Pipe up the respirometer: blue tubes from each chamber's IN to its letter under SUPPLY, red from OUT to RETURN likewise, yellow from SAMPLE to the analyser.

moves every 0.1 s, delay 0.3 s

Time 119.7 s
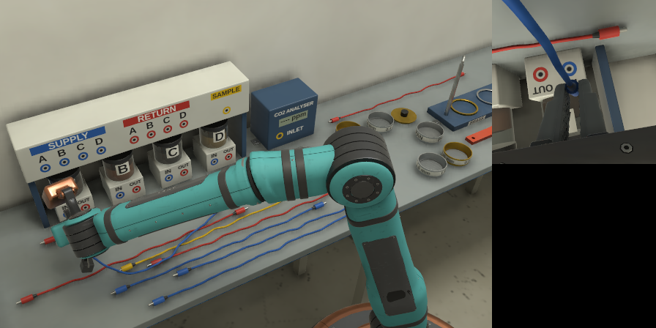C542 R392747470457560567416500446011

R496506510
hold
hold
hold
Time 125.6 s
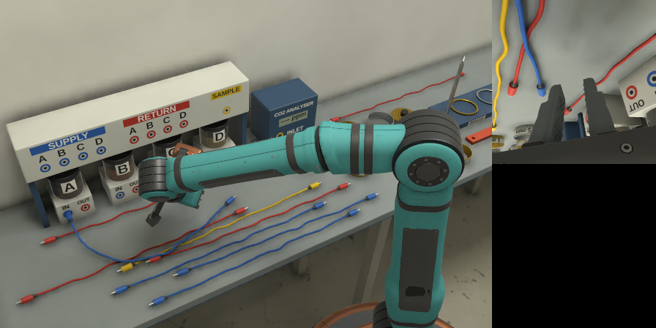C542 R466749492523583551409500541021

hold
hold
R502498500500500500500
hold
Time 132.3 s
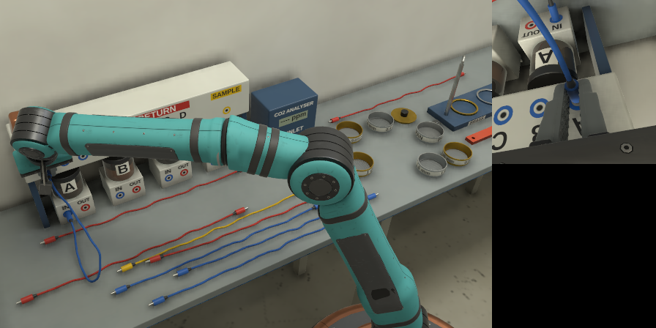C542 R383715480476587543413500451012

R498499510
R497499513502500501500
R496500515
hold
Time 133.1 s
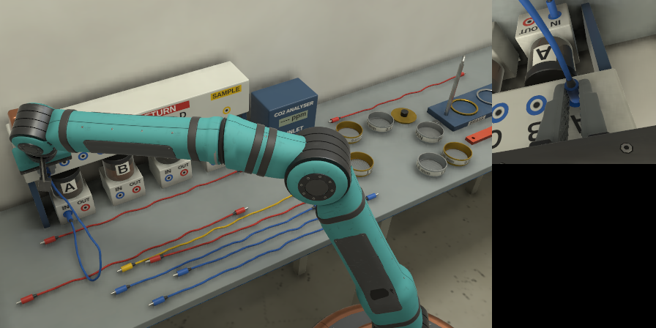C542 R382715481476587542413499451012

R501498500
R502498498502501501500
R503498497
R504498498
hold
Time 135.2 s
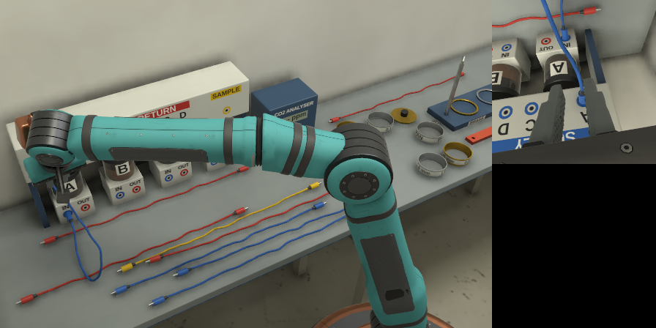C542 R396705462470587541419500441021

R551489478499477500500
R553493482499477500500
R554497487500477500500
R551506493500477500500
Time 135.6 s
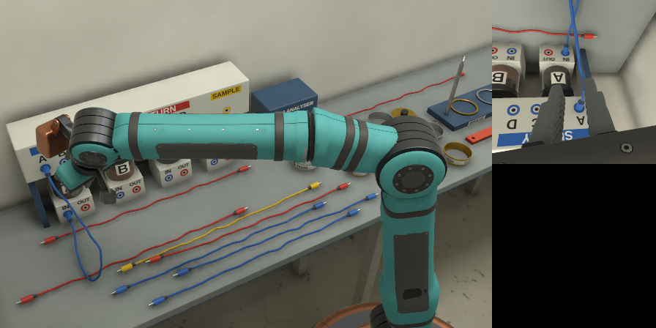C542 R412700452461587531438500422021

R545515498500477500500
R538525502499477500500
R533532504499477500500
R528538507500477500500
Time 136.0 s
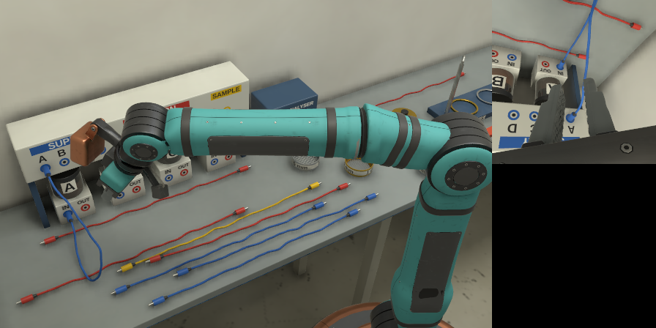C542 R430700449454586520461500408021

R525542508500477500500
R522546510500477500500
R519550511500477500500
R518552512500477500500
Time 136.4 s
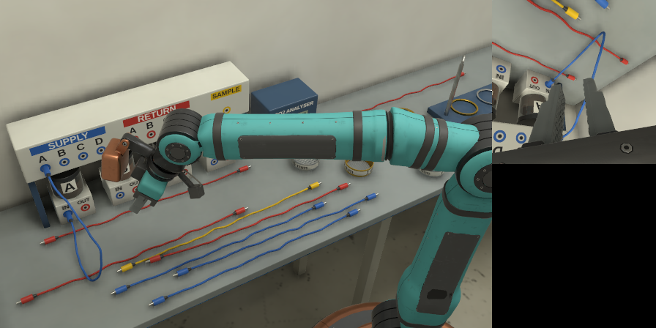C542 R440712450450586506488500401021

R517553512500477500500
R517551512500478500500
R516548512500479500500
R513540510500482500500
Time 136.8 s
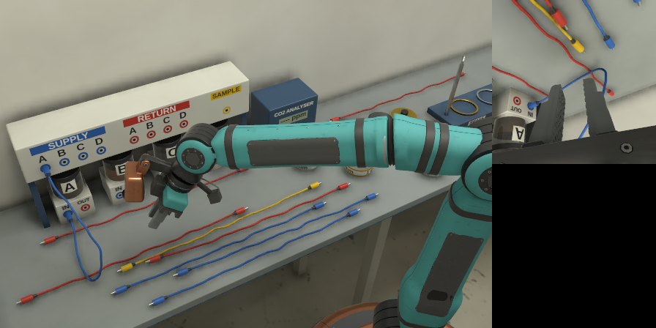C542 R446729454450587492515500401021

R510530507500486500500
R506517504
R504507501
hold
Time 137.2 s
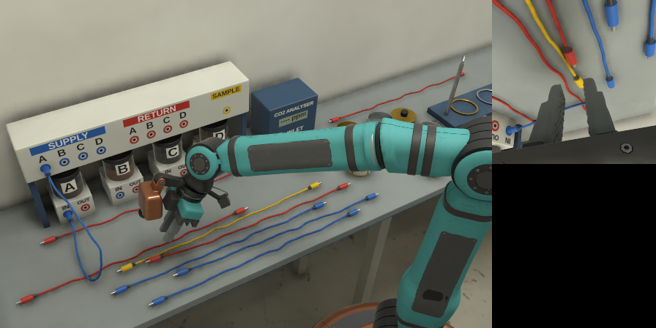C542 R451745458453586481538500407021

hold
hold
R497504498498499506500
R492509496495499512500
R488515495493500517500
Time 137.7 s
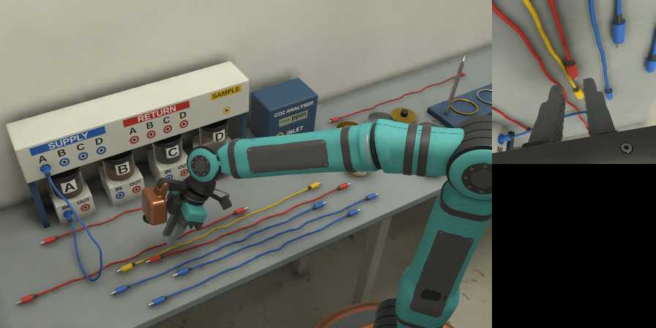C542 R452749459455586478542500409021

R486517495491500520500
R486517495491500520500
R488517496492500518500
R489516497495501514500
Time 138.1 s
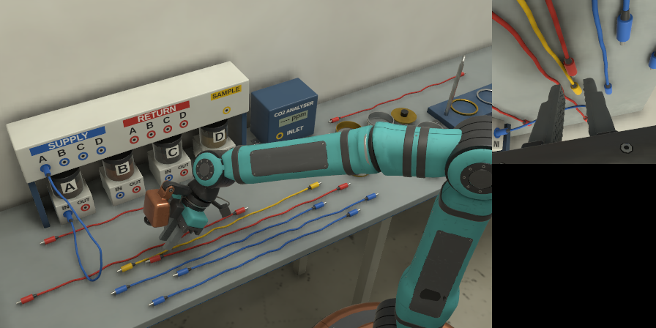C542 R449752458444578473543500410021

R492515496496501509500
R496510493498500505500
R501506489
R503505489
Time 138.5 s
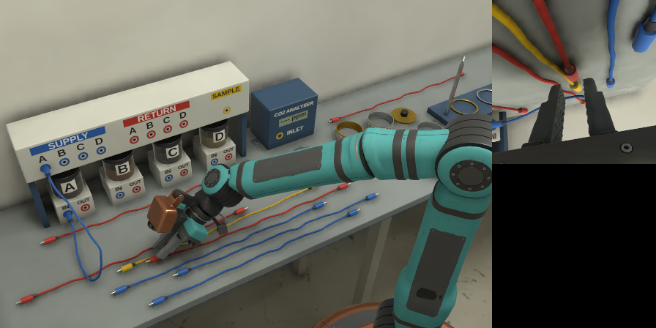C542 R444759456430563467543500410021

R504507491
hold
R502503498
hold
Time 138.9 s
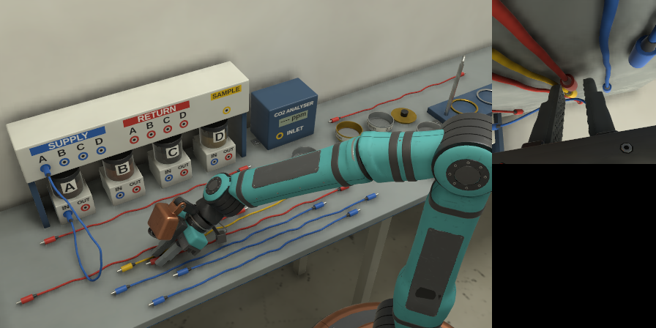C542 R444762453428561466543500410021

R501499499500500500479
hold
hold
hold
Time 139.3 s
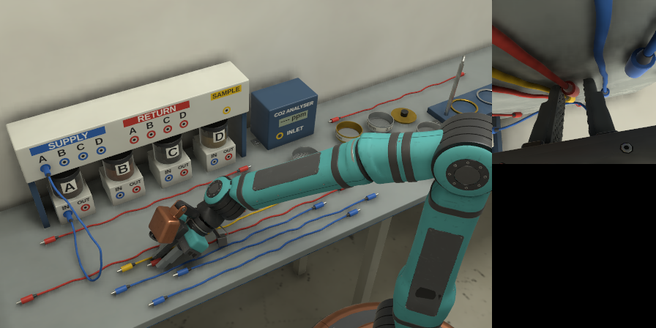C542 R444763453428561466543500410021

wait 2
R500486500
R499471500500502501500
R498453502500505501500
R496442503500508501500
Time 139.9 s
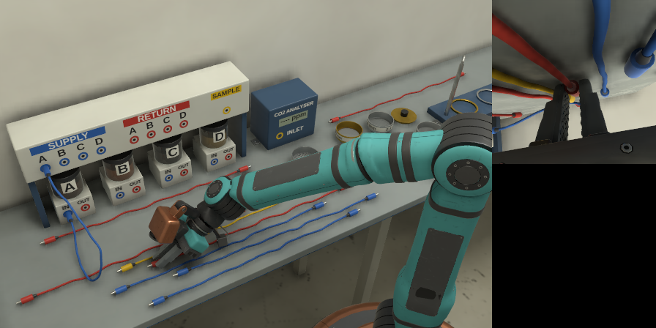C542 R444763453428561466543500410012

R492435505500512500500
R489432506500515500500
R488431507500518500500
R488429507500519501500
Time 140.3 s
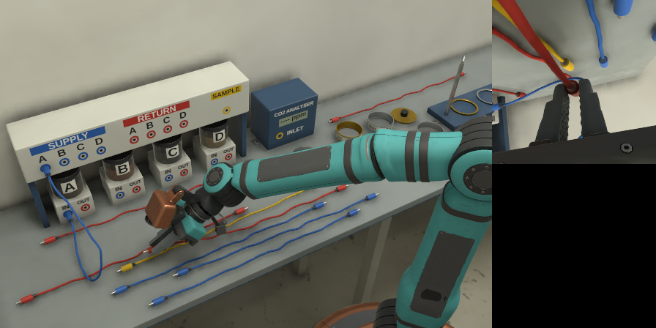C542 R443748453426560470537500407012

R488429507501519501500
R487429507501519501500
R487430507500519501500
R486430508500519501500
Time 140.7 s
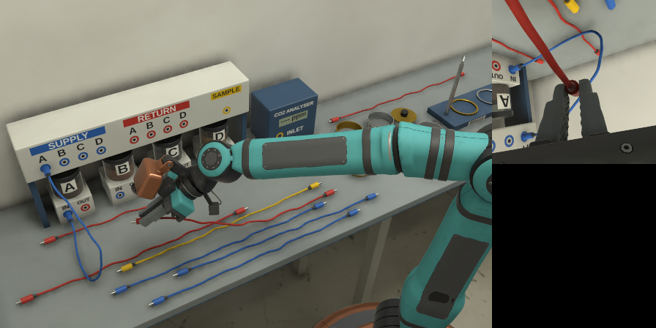C542 R439725456422561486518500402012

R486431509500519501500
R483432510500520500500
R477436514500521500500
R471445517500522500500
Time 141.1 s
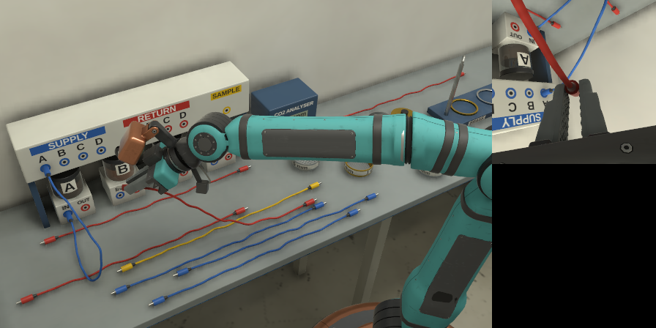C542 R434702458421561503496500400012

R465475520500522501500
R462509521501522501500
R466539519501522501500
R473555515501521500500
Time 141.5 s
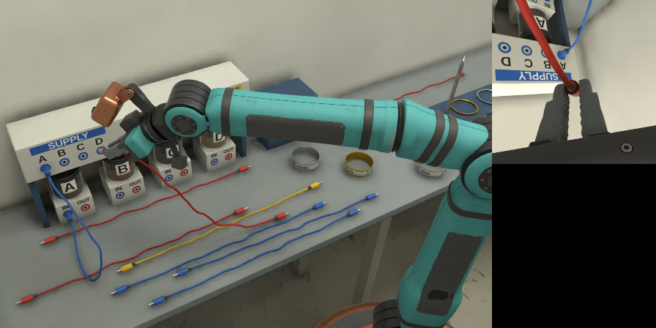C542 R425681463424562522473500404012

R482562511500520500500
R486565509500519500500
R487566508500519500500
R488567508500519500500
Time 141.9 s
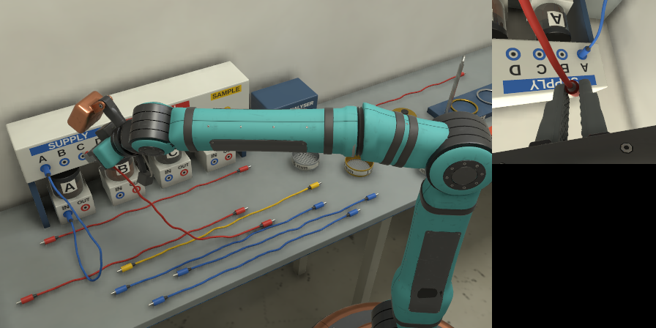C542 R414694469432561540449500414012

R488566507500519500500
R489567507500518500500
R488566507500518500500
R488565508500518500500
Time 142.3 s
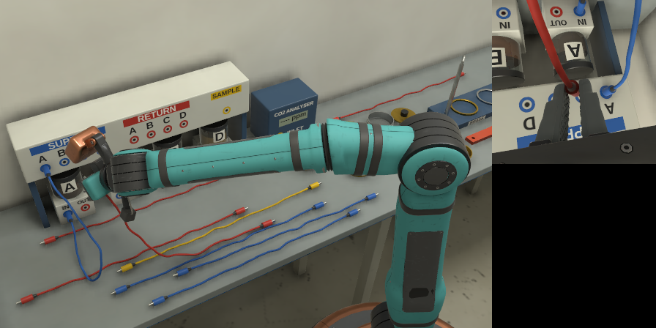C542 R409717472442561554432500427012

R488558510500515500500
R488549514500512500500
R489538517500508500500
R489530519
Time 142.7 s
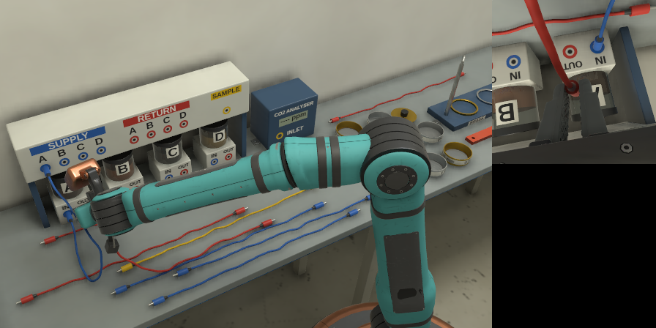C542 R404740475455561565418500443012

R490521518
R492513516
R496506510
hold
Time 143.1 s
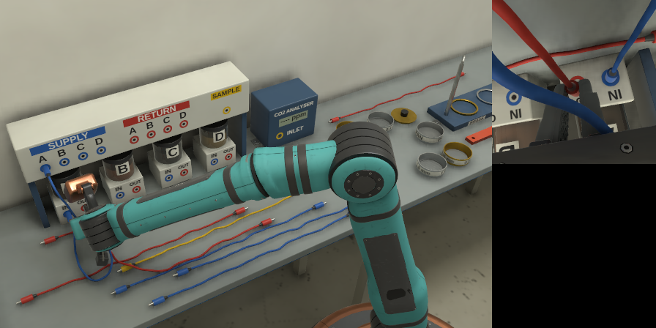C542 R400754481461561569413500451012

hold
hold
R499498502501501500500
R497498505501501501500
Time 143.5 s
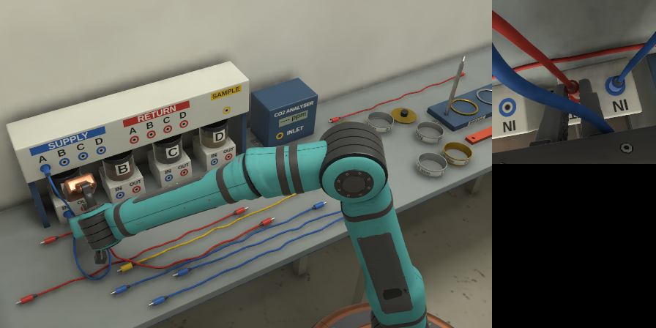C542 R398756484461561569413500451012

R496498507
R496499509
R497498509
R497498508
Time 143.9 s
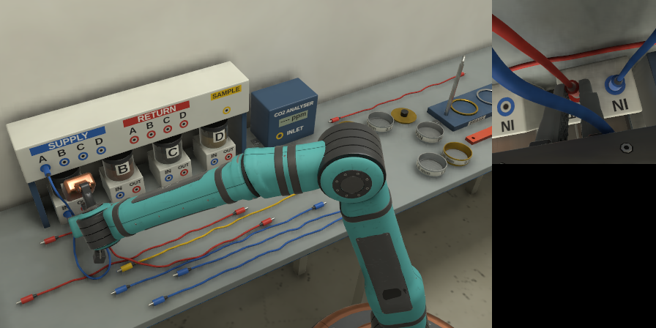C542 R397756485462561569413500451012

R498498506
hold
hold
R497498507502500501500
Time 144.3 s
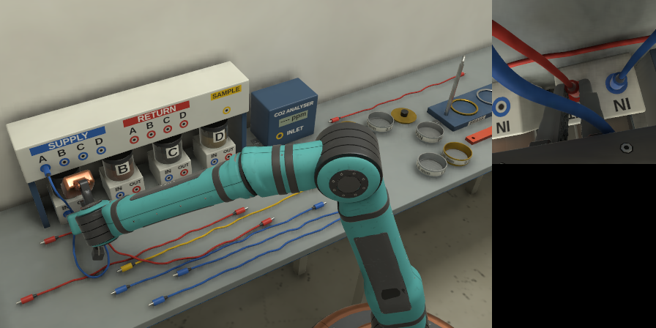C542 R396756487462561569412500452012

R496499511
R496499513502500501500
R495499515503500502500
hold
hold
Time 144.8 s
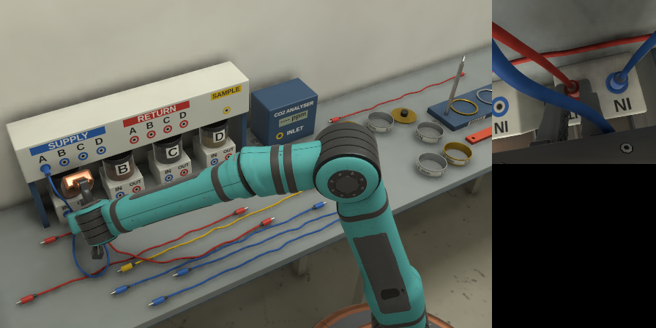C542 R396756488462561570412500452012

hold
hold
hold
hold
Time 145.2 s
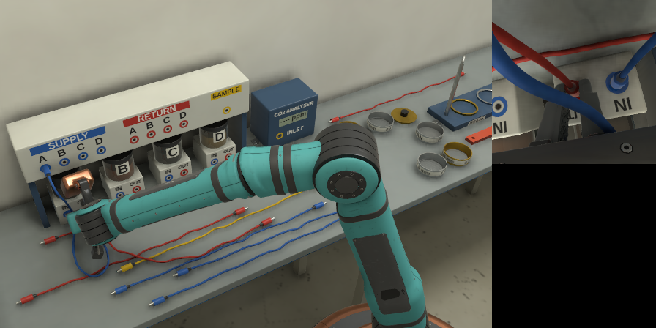C542 R396756488461560570413500451012

hold
hold
R499498506501501500500
R500498501500501500500
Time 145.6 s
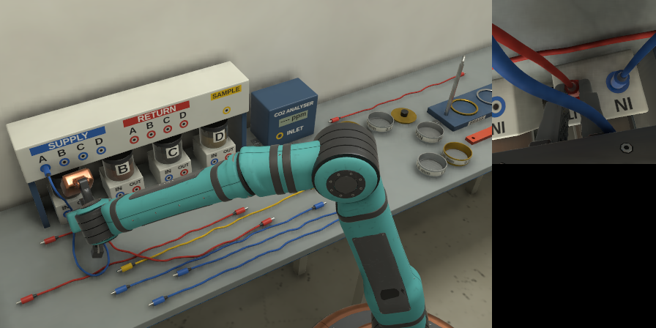C542 R395756489461560570413500451012

R501498499
R503498498
R503498498
hold
hold
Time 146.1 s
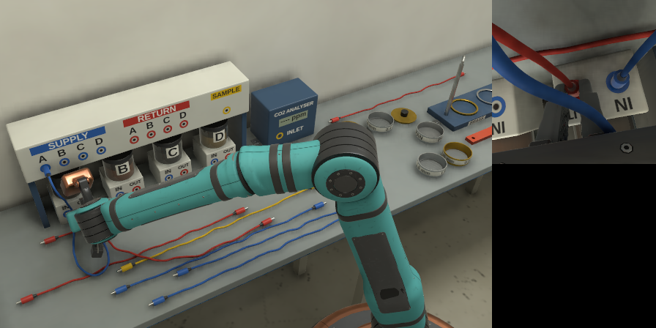C542 R395756489461560570413500451012

R502498499500501499510
R502498500500501499508
R502498499
R502497498500500500500
R507493489
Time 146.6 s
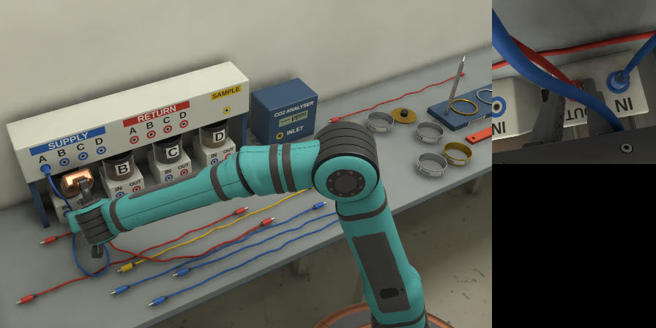C542 R395756489462560570412500452021

R513487479
R519483470500499500500
R523482467499497500500
R528485469498491499500
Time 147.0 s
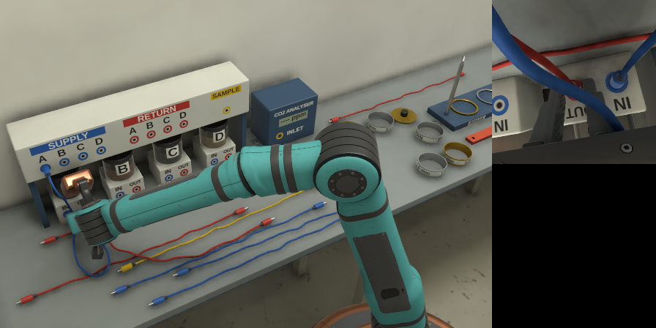C542 R396755487462560570412500452020

R531488474497486498500
R534493479496482497500
R534496483495479497500
R535498485495478496500
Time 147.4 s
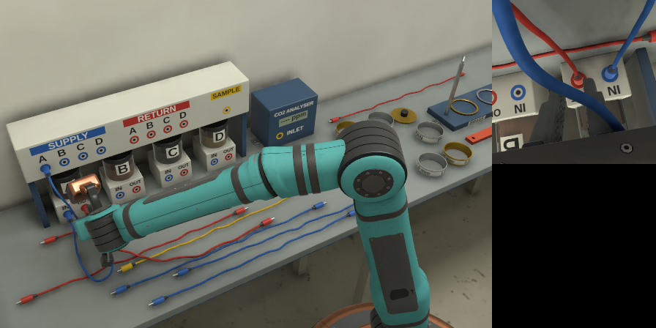C542 R404750477458561567415500447020

R535498486495477496500
R535498486496477495500
R535498486496477495500
R535498486496478495500
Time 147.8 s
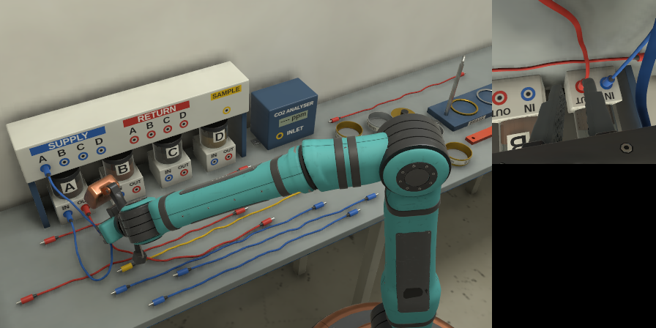C542 R416749471446566552431501428020

R535498486497478495500
R535498486497477495500
R535498486498477495500
R534498486498477495500
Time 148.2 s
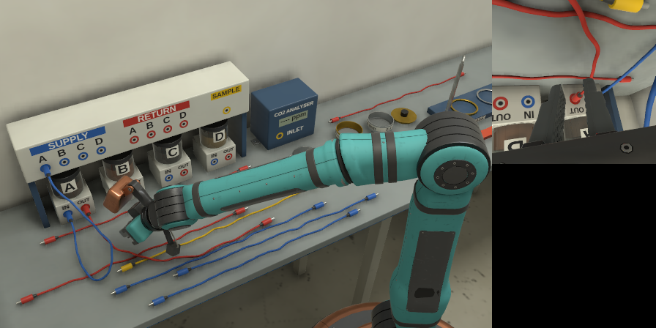C542 R427749467439572534452500412020

R534498485498477494500
R534498485499477494500
R535498484499477494500
R536499484499477494500
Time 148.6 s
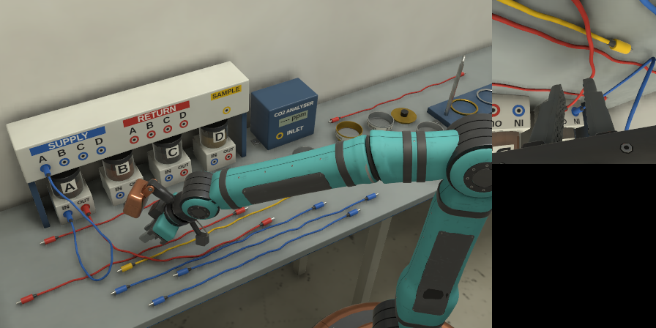C542 R439749462437576515477501403020

R535498484500477494500
R535498484500477494500
R535498485501477495500
R535498486501477495500
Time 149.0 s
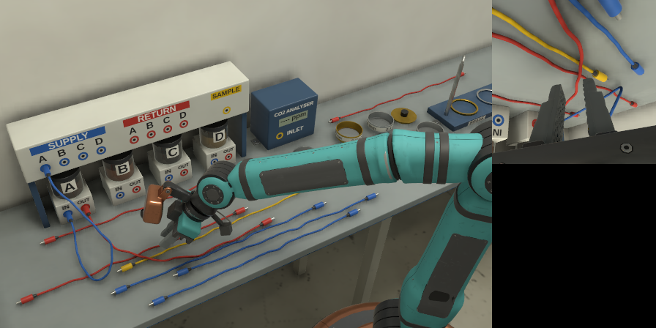C542 R451749457441581498503500400020

R533498487501479495500
R527499489501483495500
R521499491501487496500
R513499494
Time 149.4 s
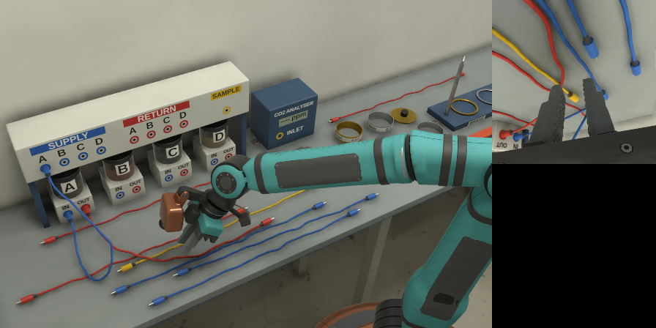C542 R462749453448584484530501405020

R507499497500496499500
hold
hold
hold
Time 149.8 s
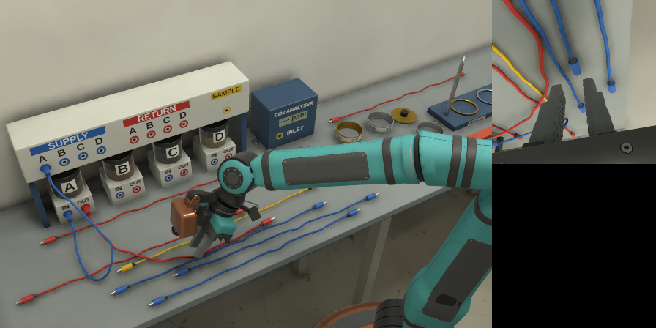C542 R469749450454586478543500410020

hold
R496504497497500506500
R492510495494499512500
R488516494492499517500
R487518494491499520500
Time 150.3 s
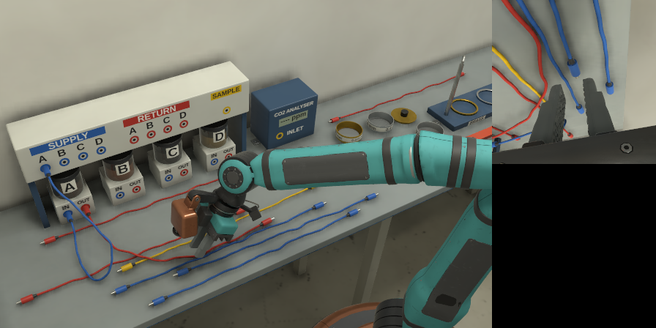C542 R469749450454586478544500410020

R487518494491499519500
R488517495492499517500
R489516495494500513500
R491516495496500509500
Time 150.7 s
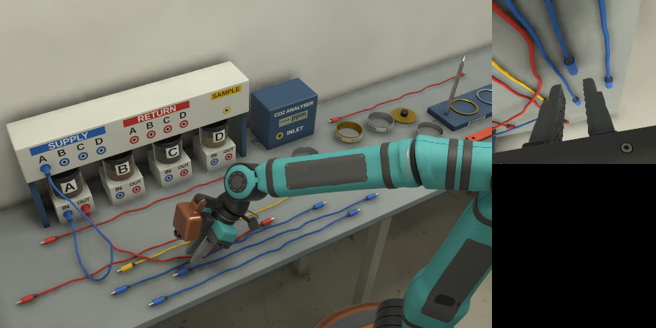C542 R465753448442575470545500411020

R495514495
R499512495
R501508496
hold
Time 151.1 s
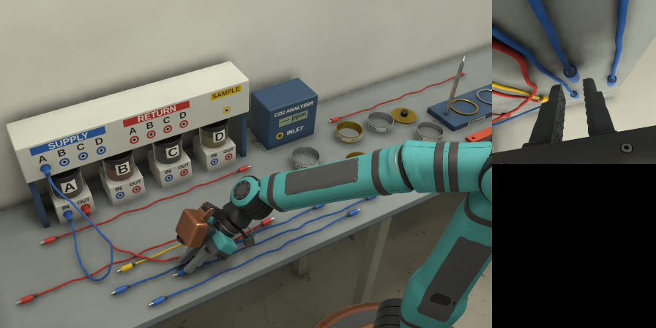C542 R461759447430562464546500411020

hold
R501499499500500500480
hold
hold
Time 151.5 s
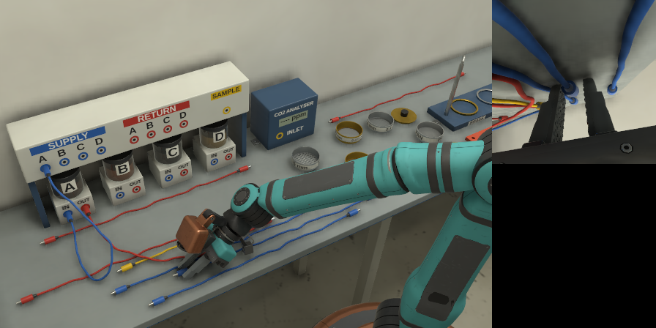C542 R461763445429561464546500411020

hold
hold
hold
R501486500
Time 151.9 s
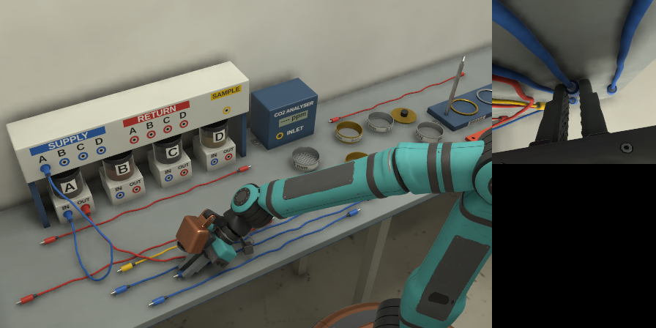C542 R461763445429561464546500411012

R500471501500502500500
R498453503500505500500
R495441506500509500500
R492434509500513501500
R490431511500516501500
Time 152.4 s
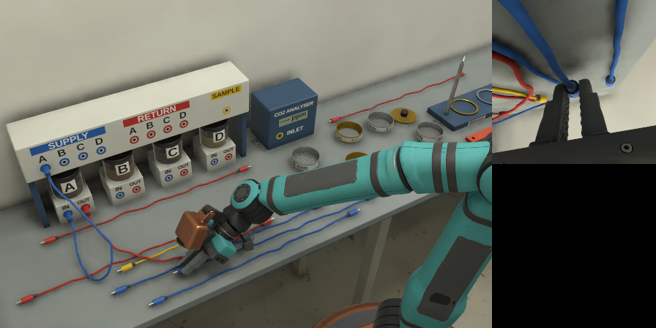C542 R461758446429561464545500411012

R489430512500518501500
R489429513500519501500
R488429513500519501500
R488429514500519500500
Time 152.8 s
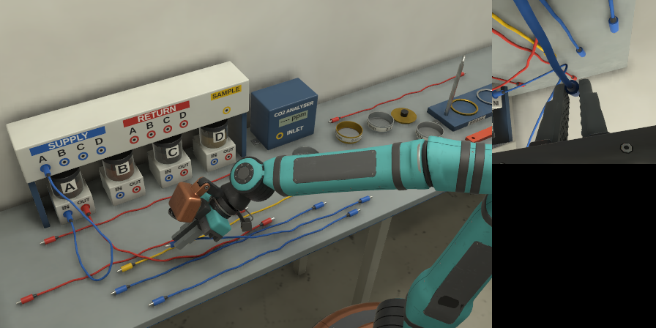C542 R458736449425561475531500405012

R488430514500519500500
R488430514501519500500
R487431515501520501500
R484432518501520501500
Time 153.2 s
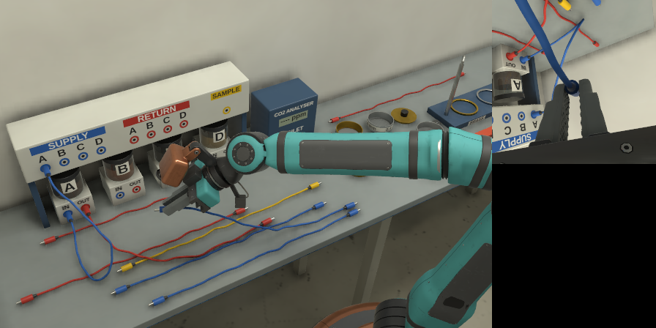C542 R453713453421561492510500400012

R479437524500522501500
R473448530500523501500
R468477535500523501500
R467509537500523500500
